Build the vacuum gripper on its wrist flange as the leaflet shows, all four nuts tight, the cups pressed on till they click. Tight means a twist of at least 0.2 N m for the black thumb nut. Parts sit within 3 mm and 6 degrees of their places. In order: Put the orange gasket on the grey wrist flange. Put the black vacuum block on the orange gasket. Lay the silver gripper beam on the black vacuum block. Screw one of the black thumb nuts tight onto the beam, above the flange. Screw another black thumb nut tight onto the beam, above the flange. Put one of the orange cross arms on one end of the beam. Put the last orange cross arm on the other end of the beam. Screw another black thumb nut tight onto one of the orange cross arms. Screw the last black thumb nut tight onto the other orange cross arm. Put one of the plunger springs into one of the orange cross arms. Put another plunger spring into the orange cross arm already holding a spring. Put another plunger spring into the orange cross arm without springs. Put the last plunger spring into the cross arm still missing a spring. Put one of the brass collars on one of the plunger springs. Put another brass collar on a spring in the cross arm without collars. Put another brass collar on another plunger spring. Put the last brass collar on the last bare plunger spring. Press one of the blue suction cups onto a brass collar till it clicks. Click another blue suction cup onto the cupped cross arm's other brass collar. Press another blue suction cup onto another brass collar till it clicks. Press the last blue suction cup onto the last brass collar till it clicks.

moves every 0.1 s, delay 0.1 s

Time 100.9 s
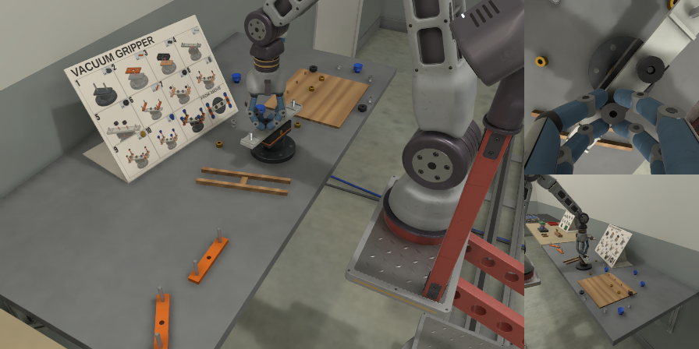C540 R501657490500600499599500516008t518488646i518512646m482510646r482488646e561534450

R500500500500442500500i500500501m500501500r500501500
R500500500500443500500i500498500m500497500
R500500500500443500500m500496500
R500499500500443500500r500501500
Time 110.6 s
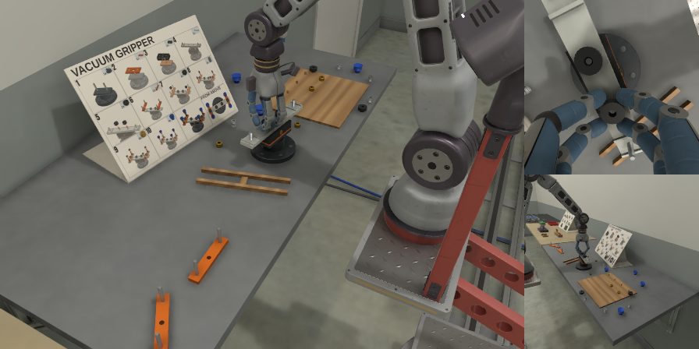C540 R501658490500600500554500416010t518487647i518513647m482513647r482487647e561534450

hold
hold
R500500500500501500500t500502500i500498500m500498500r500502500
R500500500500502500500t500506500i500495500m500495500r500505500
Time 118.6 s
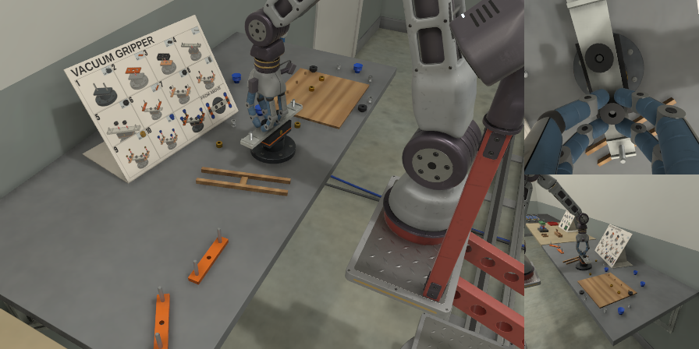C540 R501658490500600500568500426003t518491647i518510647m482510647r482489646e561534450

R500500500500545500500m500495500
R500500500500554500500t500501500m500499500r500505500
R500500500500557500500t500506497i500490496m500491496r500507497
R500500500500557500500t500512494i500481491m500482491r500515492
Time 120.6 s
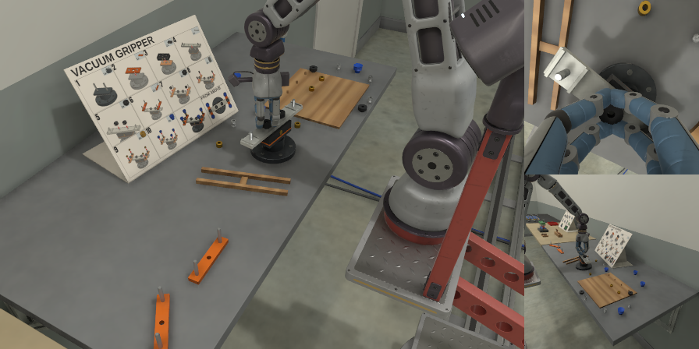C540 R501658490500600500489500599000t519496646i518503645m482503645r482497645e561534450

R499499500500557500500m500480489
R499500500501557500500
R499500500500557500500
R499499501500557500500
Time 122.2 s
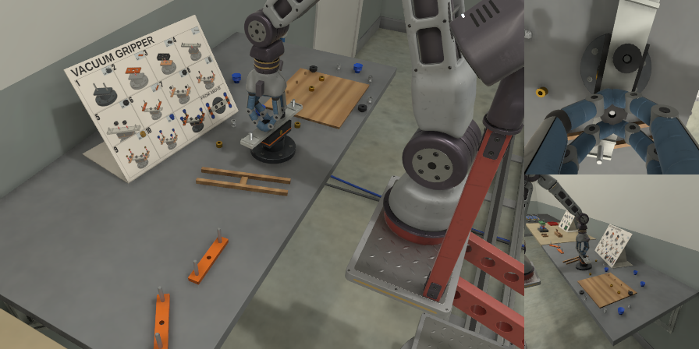C540 R501658490500600499594500465000t519497645i518504645m482504645r482497644e561534450

R500500500500442500500t500490502i500510501m500511502r500490502
R500500501500440500500m500510501
R500500500500440500500t500499500i500502500m500504500r500498500
R500500500500440500500t500501500i500499500m500499500r500501500
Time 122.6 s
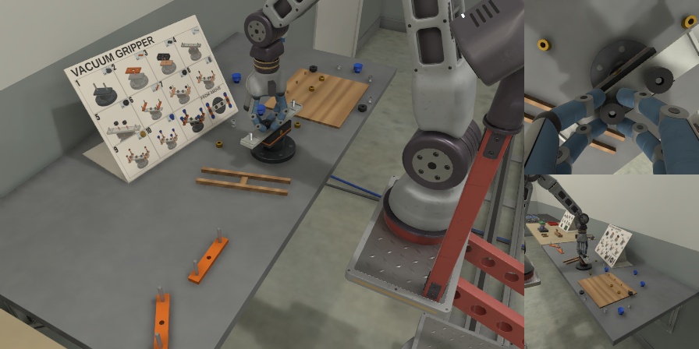C540 R501658490500600500592500539013t519486647i518514647m482514647r482486647e561534450

R500500500500440500500
R500500500500440500500
R500500500500440500500i500499500
R500500500500441500500
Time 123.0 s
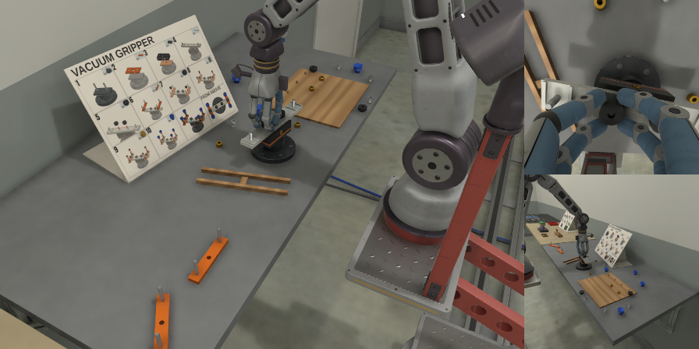C540 R501658490500600500529500596011t518487647i518514647m482514647r482487647e561534450

R500500500500441500500
R500500500500440500500
R500500500500440500500
R501500500500440500500
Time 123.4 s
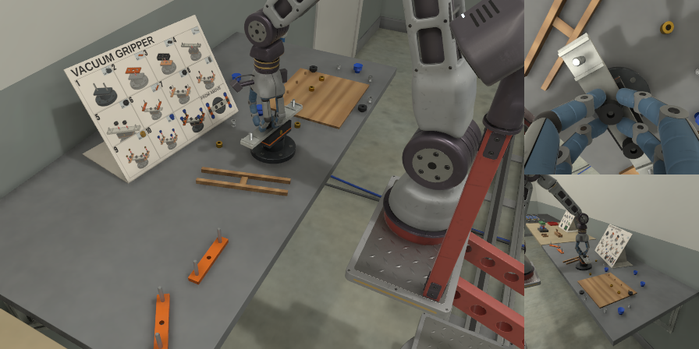C540 R501658490500600500455500589010t518487647i518513647m482513647r482487647e561534450

R501500500500440499500
R500500500500440499500
R499500500500440500500
R500500500500441500500
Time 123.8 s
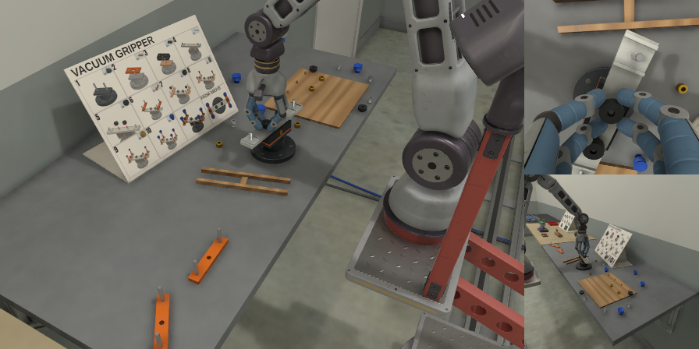C540 R501658490500600500401500512010t518487647i518513647m482513647r482487647e561534450

R500500500500441500500
R500500500500440500500
R500500500500440500500
R500500500500444500500
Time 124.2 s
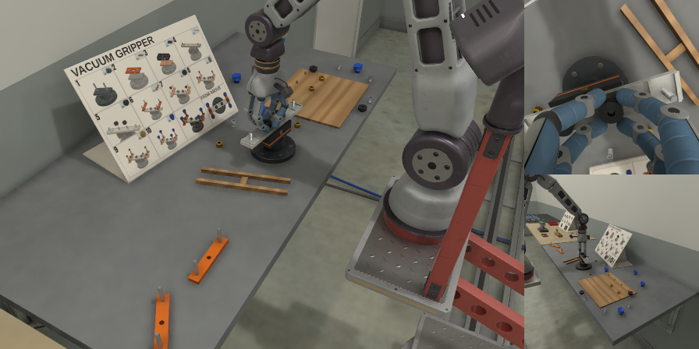C540 R501658490499600500427500431010t518487647i518513647m482513647r482487647e561534450

R500500500500464500500
hold
hold
hold
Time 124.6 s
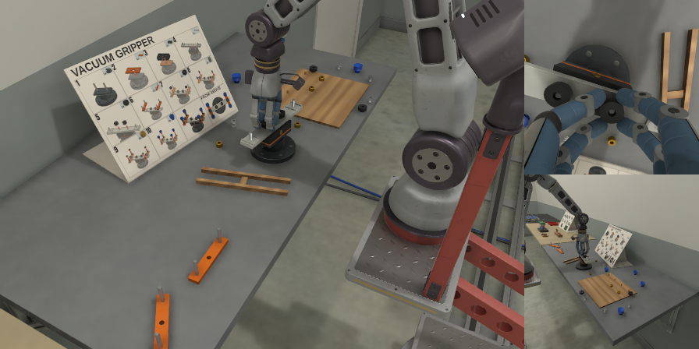C540 R501658490499600500473499404010t518487647i518513647m482513647r482487647e561534450

Rt500504500i500497500m500496500r500504500
R500500500500501500500t500506500i500495500m500495500r500505500
R500500500500504500500t500506500i500495500m500495500r500505500
R500500500500510500500t500506500i500495500m500494500r500505500
R500500500500529500500t500502499i500498499m500498499r500502499
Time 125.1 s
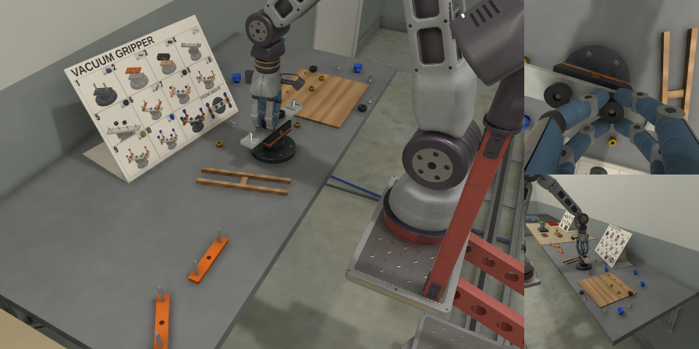C540 R501658490499600500470499405003t519491647i518510647m482509647r482491647e561534450

R500500500500548500500t500507496i500490495m500491495r500509495
R499500500500557500500t500512494i500484492m500485492r500515492
R499500500500558500500t500513493i500483491m500483491r500516491
R500500500500559500500t499514493i500482491m500481490r500518491
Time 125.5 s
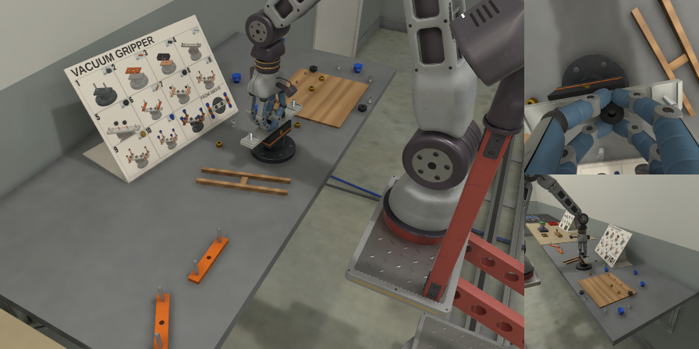C540 R501658490500600500422500438000t519494646i518506645m482507646r482495645e561534450

R500499501500559500500t499512493i500483490m500479488r500520489
R500499501500559500500m500479489
R500499500500559500500
R500499500500559500500
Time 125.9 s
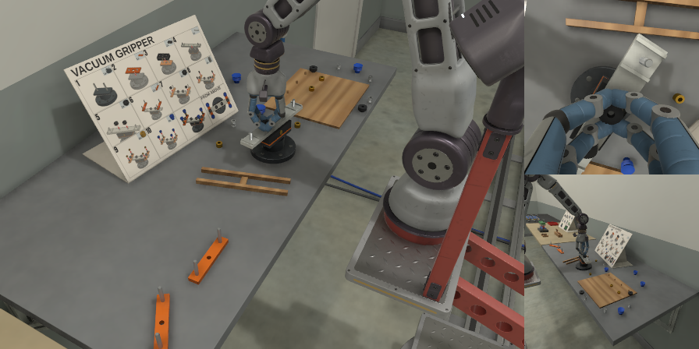C540 R501658490500600500402500518000t519497645i518504644m482506645r482495645e561534450

R500499500500559500500
R500499500500559500500
R500499500500559501500
R500499500500559501500
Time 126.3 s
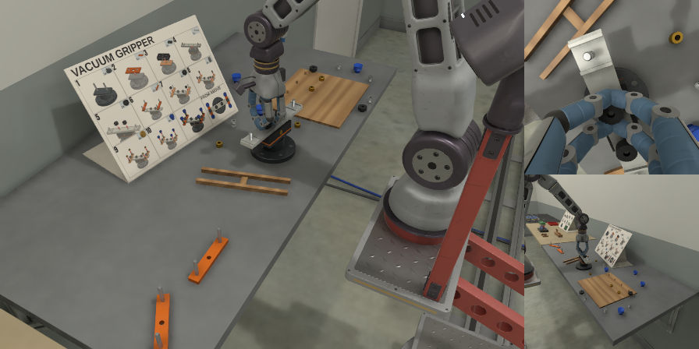C540 R501658490501600500441500581000t519496645i518504644m482506645r482495645e561534450

R500499500500559500500
R500499500500559500500
R499499500500559500500i500483491
R499499500500559500500
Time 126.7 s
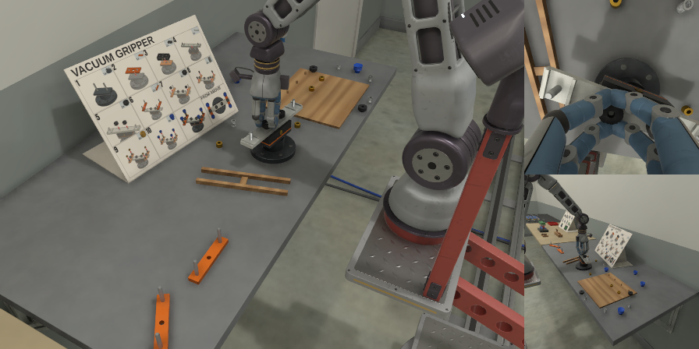C540 R501659490500600500533500594000t519496645i518503644m482503645r482497644e561534450

R499499500500558500500
R499499501501558500500
R499499501500559500500
R499499501500559500500
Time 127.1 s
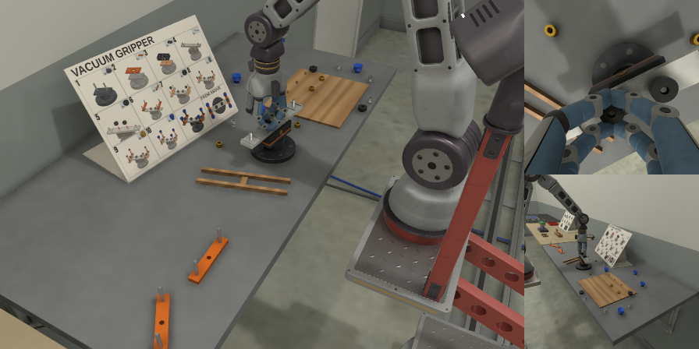C540 R501659490500600499593500537000t519496645i518503644m482504645r482498644e561534450

R500500500500555500500
R500500500500535500500
R500499500500514500500
Rt500510495i500486493m500484492r500513493
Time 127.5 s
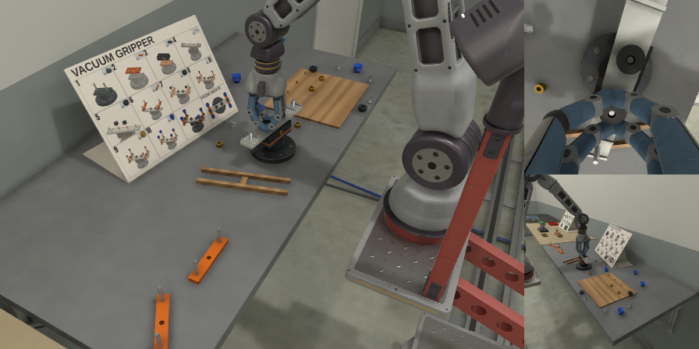C540 R501659490500600499594500466000t519497645i518503644m482504645r482498644e561534451

Rt500508497i500489495m500487494r500510495
Rt499509496i500488494m500486493r500512494
Rr500511494
Rt499507496i500490495m500489494r500509495
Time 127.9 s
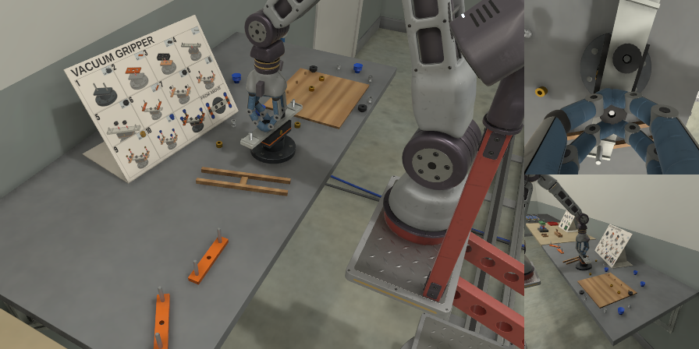C540 R501659490500600499593500464000t519497645i518503645m482504645r482498644e561534450

R499500501500499500500t499500498i500498498m500497497r500502498
R499500501500486500500t499493501i500506501m500506501r500493502
R499499500500464500500t499490502i500510502m500509502r500489503
R500499500500448500500t499489502i500510502m500510502r500488502
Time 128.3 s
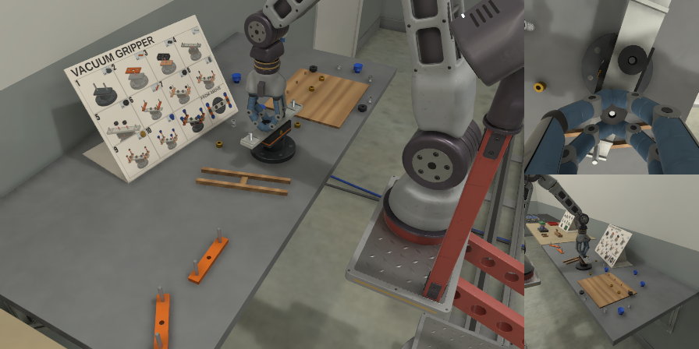C540 R501659490500600499597500478000t519494645i518506645m482505645r482495645e561534451

R501500500500443500500t500492502i500508502m500510502r500490502
R501501501500443500500t500498500i500505501m500509501r500497500
R500500500500443500500t500501500i500501500m500503500
R500500500500443500500i500498500m500499500r500502500
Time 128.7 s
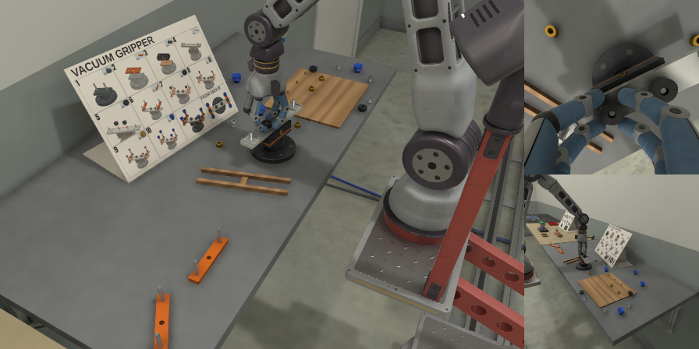C540 R501658490500600500583500556014t518485647i518515647m482516647r482485647e561534451

R500500500500443500500m500497500
R500500500500443500500
R500500500500443500500
R500500500500443500500
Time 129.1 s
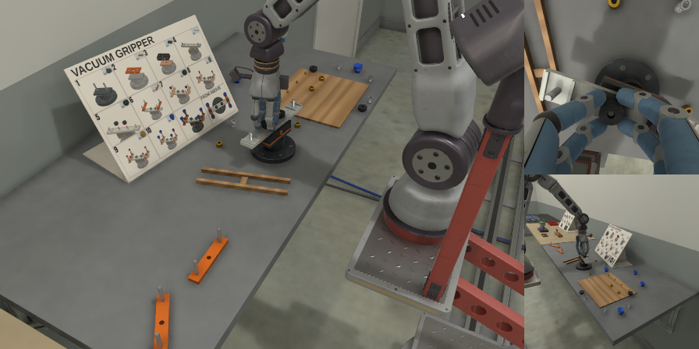C540 R501658490500600500514500599010t518487647i518513647m482514647r482487647e561534450

R500500500500442500500
R500500500500442500500
R500500500500443500500
R500500500500443499500
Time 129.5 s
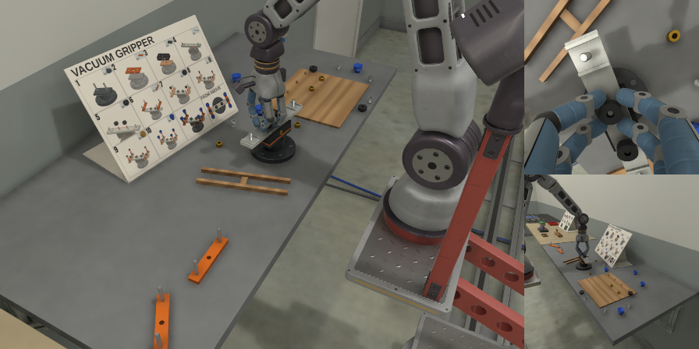C540 R501658490500600500435500576010t518487647i518513647m482513647r482487647e561534450

R500500500500443499500
R500500500500443500500
R500500500500443500500
R500500500500443500500
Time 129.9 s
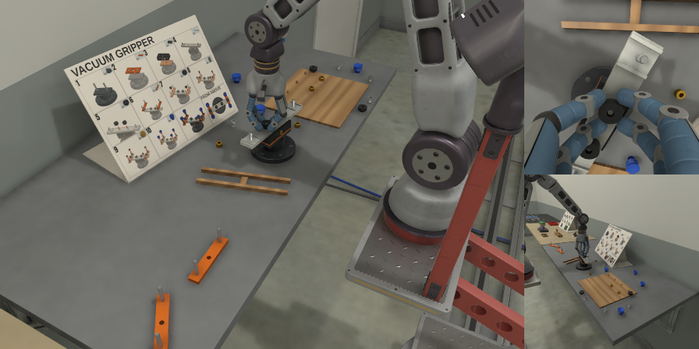C540 R501658490500600500400500504010t518487647i518513647m482513647r482487647e561534450

R500500500500443500500
R501500500500443500500
R500500500500443499500
R500500500500455499500
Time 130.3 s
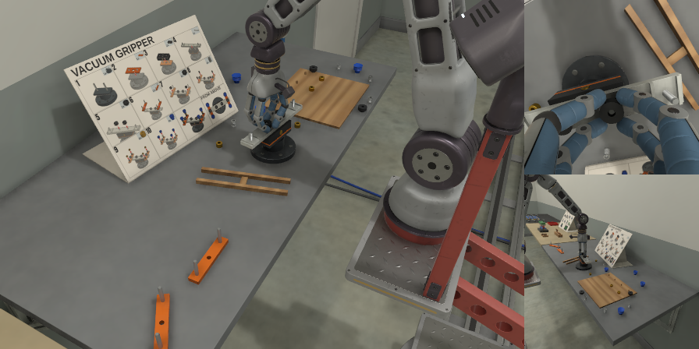C540 R501658490499600500430500428010t518487647i518513647m482513647r482487647e561534450

R500500500500477500500
R500500500
hold
hold
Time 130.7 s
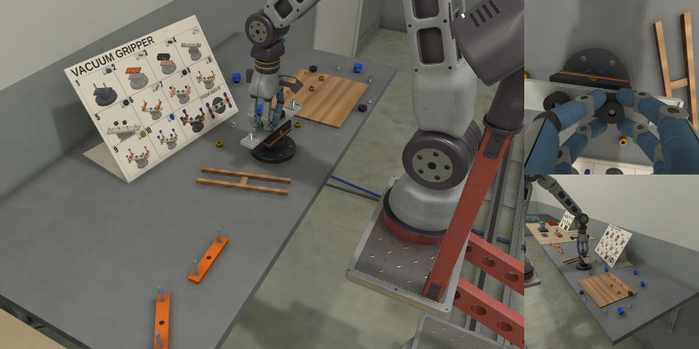C540 R501658490500600500455500411010t518487647i518513647m482513647r482487647e561534450

hold
R500500500500501500500t500502500i500498500m500498500r500502500
R500500500500502500500t500505500i500494500m500495500r500505500
R500500500500504500500r500505500
R500500500500509500500t500505500i500499500m500495500r500506500
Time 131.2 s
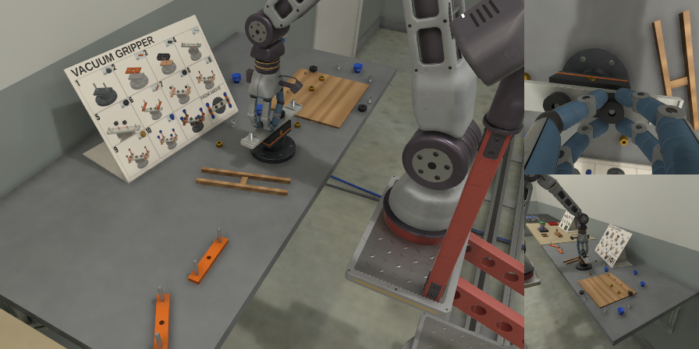C540 R501658490500600500453500412006t518489647i518511647m482511647r482489647e561534450

R500500500500526500500t500499500i500500499m500495500r500506500
R500500500500542500500t500504498i500493497m500496498r500504498
R499500500500550500500t500510496i500484494m500488494r500512494
R500500500500552500500t500516493i500478490m500481490r500518490
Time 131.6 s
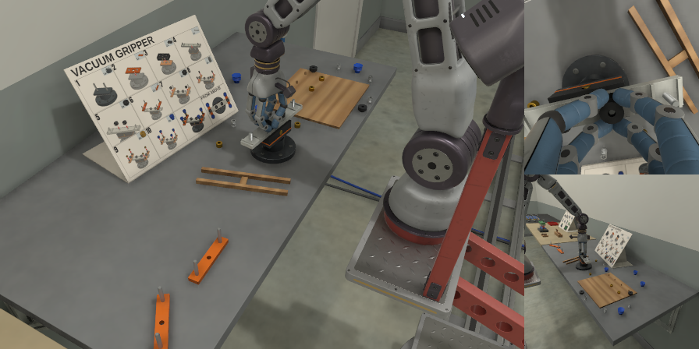C540 R501658490500600500420500440001t518491647i518508646m482508647r482494647e561534450

R500500500500553500500t500517492i500477488m500478488r500521488
R500499500500552500500
R500499501500552500500m500478488r500521488
R500499501500552500500
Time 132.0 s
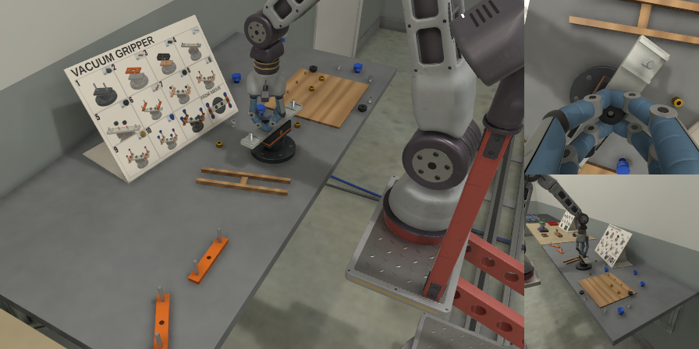C540 R501659490500600500401500512000t519496645i518502645m482506646r482496646e561534450

R500499500500552500500
R500499500500552500500
R500499500500552500500t499510495i500488494m500487494r500512494
R500499500501549500500t500511494i500487493m500485492r500512493
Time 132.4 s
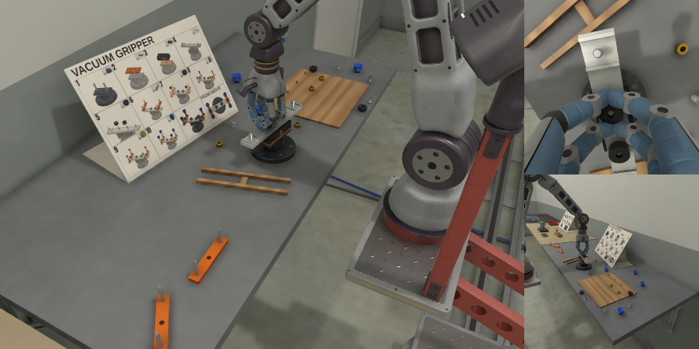C540 R501659490501600500436501577000t519493646i518501644m482506646r482499645e561534451

R500499500501532500500t500514493i500485492m500481490r500514492
Rt500517492i500484491m500478489r500516491
Rt499518491i500483490m500476487r500517490
hold
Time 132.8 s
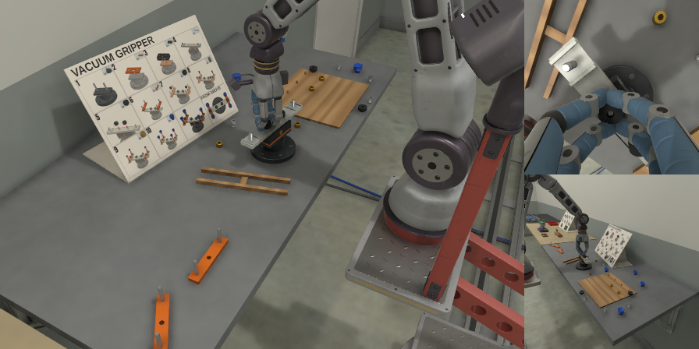C540 R501659490501600500468500595000t519491647i518501644m482509647r482499644e561534450

R500499500500503500500
R500499500500515500500
R500499499500527500500t500518491
R500499499500533500500
R499499499500532500500
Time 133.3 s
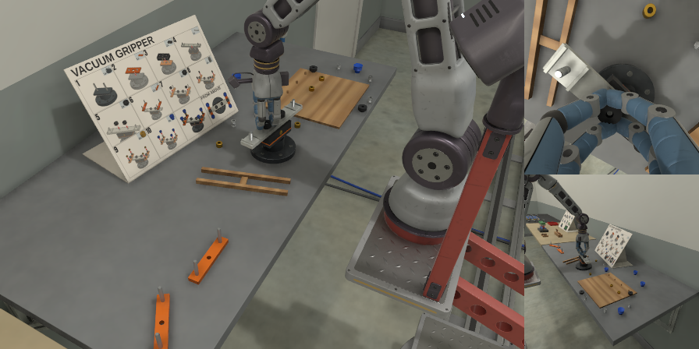C540 R501659490501600500487500599000t519492647i518499644m482509647r482499644e561534451

R499500500500521500500
hold
hold
hold
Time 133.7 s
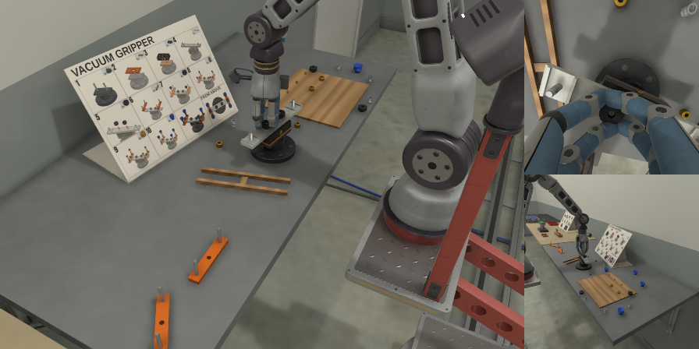C540 R501659490501600500518500598000t519491647i518499643m482509647r482501643e561534451

R499499500500513501500
R499499500500524501500
R499499500500518500500
R499499500500507500500
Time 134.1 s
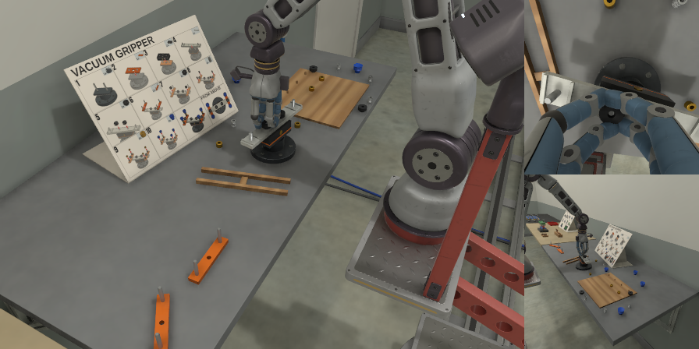C540 R501659490500600500529500596000t519491647i518498643m482511648r482502643e561534450

Rr500513492
hold
R499500501500503500500i500486492
R499500501500513500500
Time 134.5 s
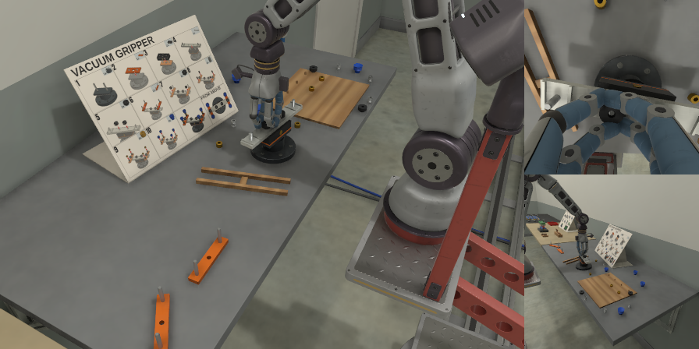C540 R501659490500600500539500592000t519490648i518498643m482511648r482503643e561534450

R499500500500523500500t500520490
R499500500500518500500
R499500500500508500500
hold
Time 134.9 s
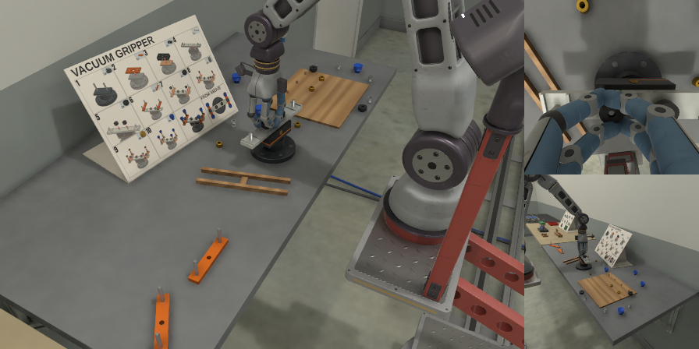C540 R501659490500600500558500582000t519489648i518498643m482511648r482503643e561534450

hold
R499500501500513500500
R499500501500524500500
R499500500500519500500
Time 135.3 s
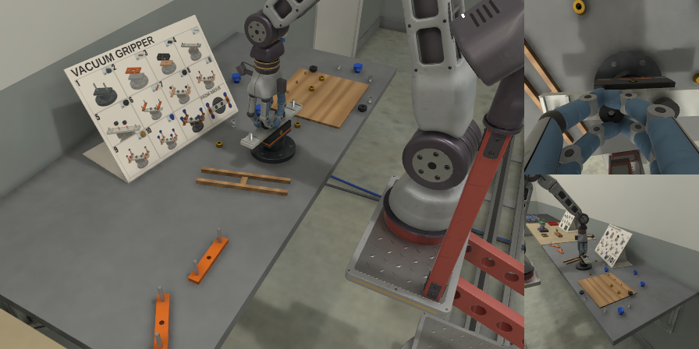C540 R501658490501600500564500577000t519489648i518498643m482511648r482503643e561534450

hold
R499500500500503500500
Rm500472485
hold
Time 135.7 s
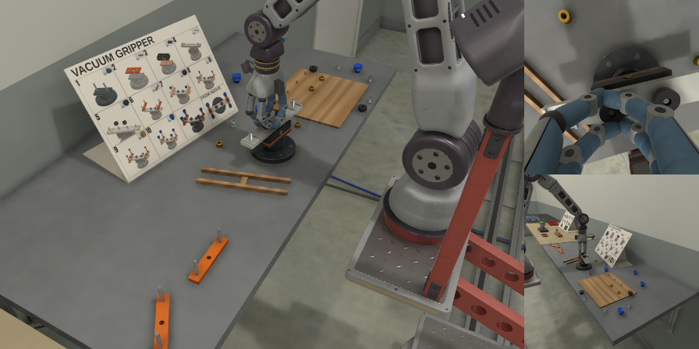C540 R501658490501600499575500566000t519489648i518498643m482512648r482503642e561534450

R499500501500499500500i500487492m500472486r500512493
R499500501500490500500t500510494i500498497m500483491r500501498
R499500501500479500500t500491498i500519503m500505497r500480503
R499500500500474500500t500478499i500533504m500521499r500465504
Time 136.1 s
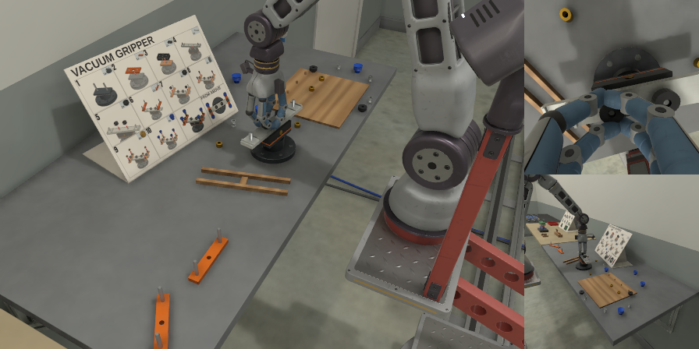C540 R501658490501600499573500568000t519490648i518498643m482511648r482503642e561534451

R499498500500475501500t500477500i500537504m500523500r500463504
R499495500500481501500i500532502r500465503
R501492500500487500500i500512500r500487500
R500487500501492500500i500502500r500498500
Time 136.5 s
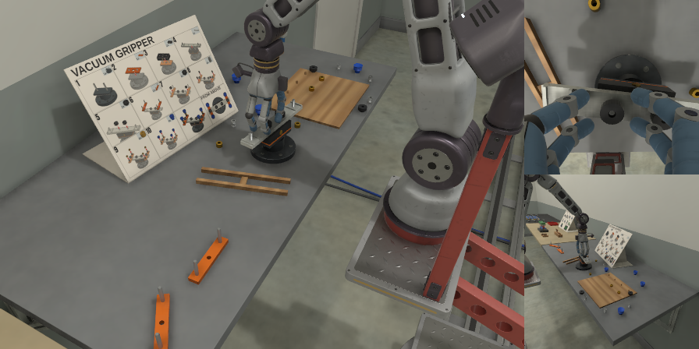C540 R501658490500600500544500590050t519467647i518533647m482531647r482467646e561534450

R500484499500495500500i500497500r500504500
R498484493500495500500
R495487483500491500500
R489491466500483500500
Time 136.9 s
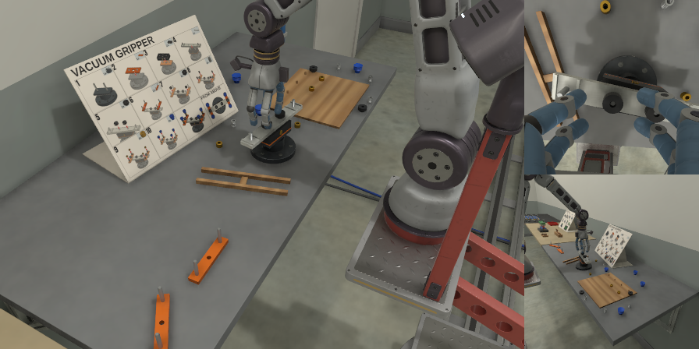C540 R501652489500600500535500594053t519466647i518535646m482534647r482465646e565533447

R484497452500475499500
R481500443500471500500
R481503441499469500500
R481505441499468500500
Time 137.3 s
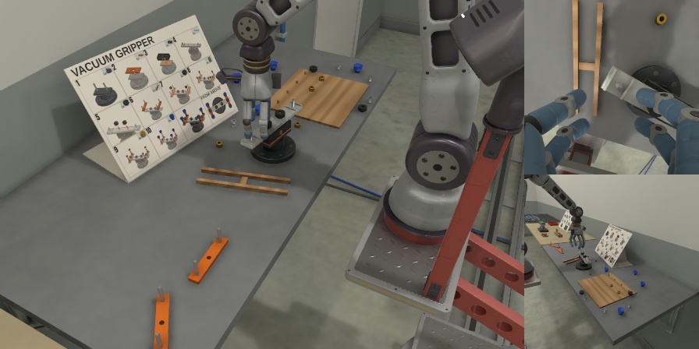C540 R496649474501600501508499600053t519466647i518534646m482534647r482466646e566532441

R480509441499468500500
R481513442499469500500
R481517443499469500500
R481521444499469500500
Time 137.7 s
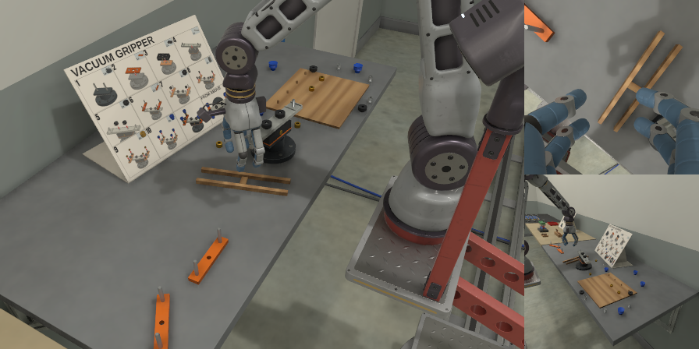C540 R487653445501600501458499591053t519466647i518534646m482534647r482466646e561533435

R481524445499469500500
R482524447499470500500
R484523451499472501500
R487518461499478501500
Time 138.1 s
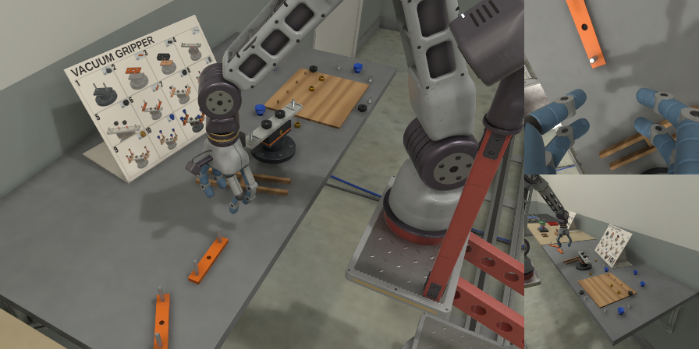C540 R480662422501600501422500563053t519466647i518534646m482534647r482466646e550536428

R491513473499485500500
R495507487499492500500
hold
R500500500
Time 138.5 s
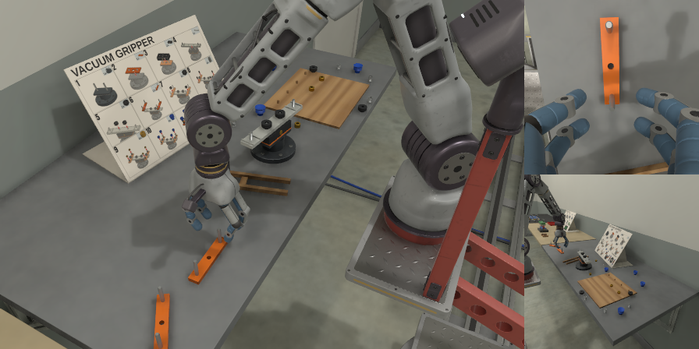C540 R476668410500600501410500543053t519466647i518534646m482534647r482466646e543540423

hold
R500502500t500502500i500499500m500498500r500502500
R500510500t500505500i500495500m500495500r500505500
R500518500
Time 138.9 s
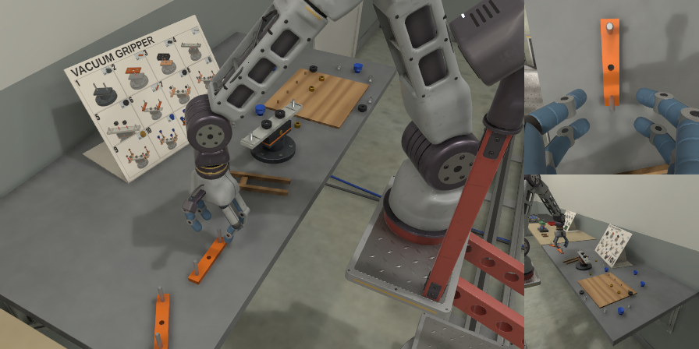C540 R476668410500600500410500543052t519467647i518534646m482533647r482466647e543540423

R500521501t500505500i500495500m500494500r500505500
R500520501t500505500i500495500m500494500r500505500
R500518500t500505500i500495500m500494500r500505500
R501516500t500505500i500495500m500494500r500505500
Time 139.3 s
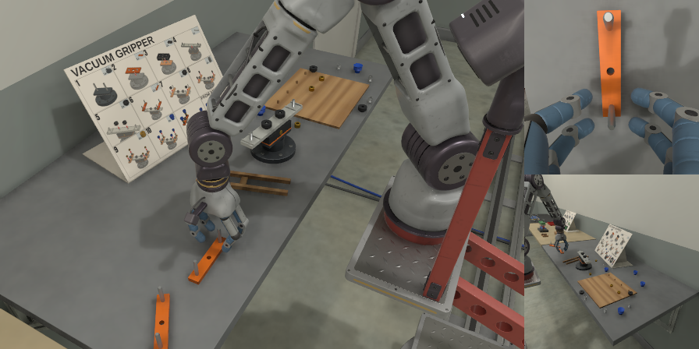C540 R476677410500600500410500543039t519473647i518528646m482526647r482472647e537543422

R500512500t500505500i500495500m500494500r500505500
R500507500t500505500i500495500m500494500r500505500
R500503500t500505500i500495500m500494500r500505500
Rt500505500i500495500m500494500r500505500
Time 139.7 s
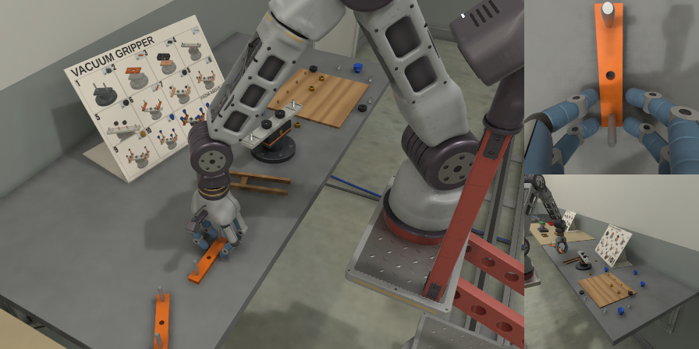C540 R476681410500600500410500543028t519479647i518523646m482520647r482477647e534545421

Rt500505500i500495500m500494500r500505500
Rt499500500i500495500m500499500r500502500
Rt500502499i500498499m500496498r500503499
Rt500506497i500493497m500491496r500508497
Rt500510497i500489496m500486495r500513496
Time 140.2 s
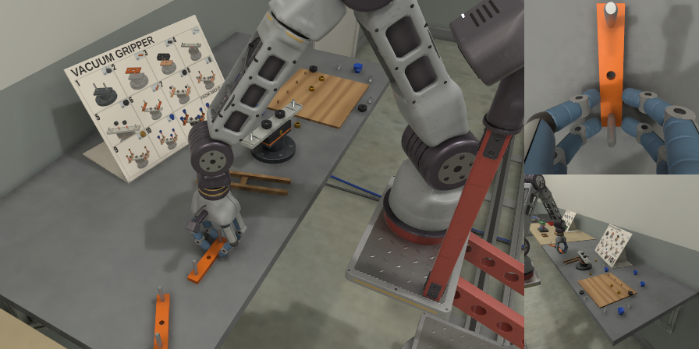C540 R476681410500600500410500543022t518481647i518519647m482518647r482481647e534545421

Rt500511496i500487495m500485494r500514495
R500499500t500510497m500485495
R500497500
R500493500
R500488500
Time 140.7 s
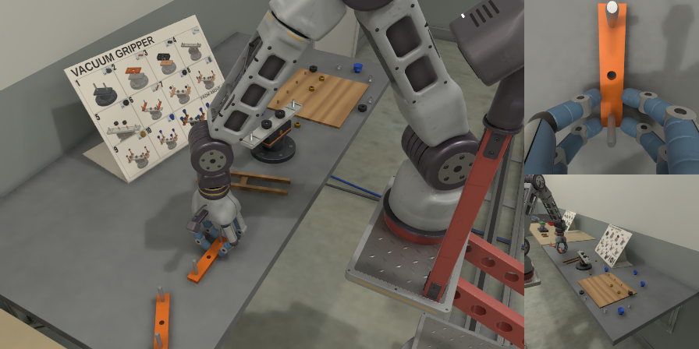C540 R476681410500600500410500543019t519483647i518518646m482517647r482482646e534545421

R500483500
R500479500
R500480500
R500484500
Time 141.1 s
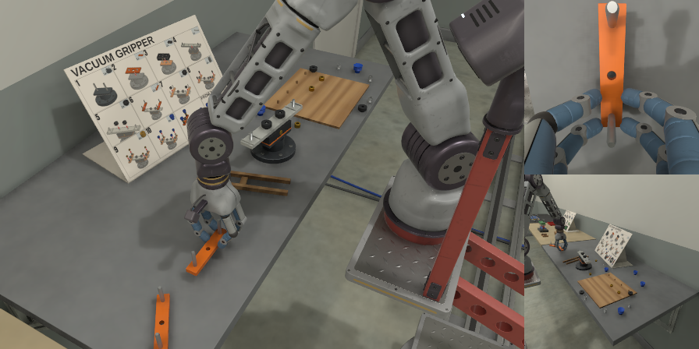C540 R476674410500600500410500543019t519483647i518518646m482517647r482482646e539542422

R500491500
hold
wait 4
R499501500
hold
